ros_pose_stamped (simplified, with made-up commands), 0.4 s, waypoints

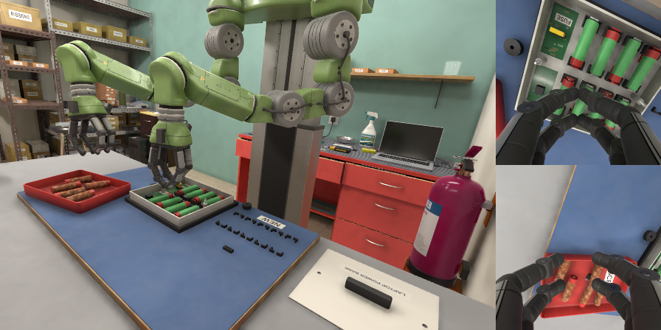R 517 -281 111, 0 23 -97, -40 89 21, 32, tips 19 -24 146, 18 24 147, -18 24 146, -18 -24 146. L 464 -3 81, 1 1 -100, -35 94 0, 0, tips 18 6 147, 18 -6 147, -18 -7 146, -18 6 146. Base. Camera 837 487 314, -78 -55 -28, -59 80 9
right_pose: {position: {x: 0.5165, y: -0.2814, z: 0.1115}, orientation: {x: -0.206, y: 0.972, z: 0.112, w: 0.023}}
right_gripper: {position: 0.0319}
right_thumb: {thumb_x: 0.0186, thumb_y: -0.0240, thumb_z: 0.1463}
right_index: {index_x: 0.0184, index_y: 0.0239, index_z: 0.1465}
right_middle: {middle_x: -0.0184, middle_y: 0.0241, middle_z: 0.1464}
right_ring: {ring_x: -0.0184, ring_y: -0.0241, ring_z: 0.1463}
left_pose: {position: {x: 0.4643, y: -0.0028, z: 0.0815}, orientation: {x: -0.177, y: 0.984, z: 0.003, w: 0.008}}
left_gripper: {position: 0.0000}
left_thumb: {thumb_x: 0.0180, thumb_y: 0.0060, thumb_z: 0.1467}
left_index: {index_x: 0.0184, index_y: -0.0065, index_z: 0.1470}
left_middle: {middle_x: -0.0184, middle_y: -0.0069, middle_z: 0.1463}
left_ring: {ring_x: -0.0184, ring_y: 0.0058, ring_z: 0.1463}
base: {forward: 0.0000, left: 0.0000, turn_left: 0.000}

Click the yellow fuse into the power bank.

right_pose: {position: {x: 0.5166, y: -0.2811, z: 0.1115}, orientation: {x: -0.206, y: 0.972, z: 0.112, w: 0.023}}
right_gripper: {position: 0.0318}
right_index: {index_x: 0.0184, index_y: 0.0238, index_z: 0.1466}
right_middle: {middle_x: -0.0184, middle_y: 0.0240, middle_z: 0.1465}
right_ring: {ring_x: -0.0184, ring_y: -0.0240, ring_z: 0.1464}
left_pose: {position: {x: 0.4855, y: 0.0099, z: 0.0628}, orientation: {x: -0.003, y: 1.000, z: 0.001, w: -0.027}}
left_thumb: {thumb_x: 0.0180, thumb_y: 0.0025, thumb_z: 0.1453}
left_index: {index_x: 0.0184, index_y: -0.0024, index_z: 0.1449}
left_middle: {middle_x: -0.0184, middle_y: -0.0031, middle_z: 0.1449}
left_ring: {ring_x: -0.0184, ring_y: 0.0018, ring_z: 0.1443}
base: {forward: 0.0005, left: 0.0000, turn_left: 0.000}
